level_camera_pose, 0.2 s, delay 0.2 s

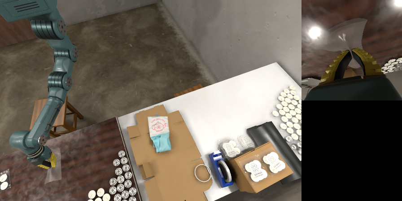R -535 882 96, 8 94 -34, 97 0 23, 3. Base. Camera 1703, -3 88 47, 100 3 0
R366721274508594466597500523003 B500500500

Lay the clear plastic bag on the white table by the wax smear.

R376702279509594468596500527005
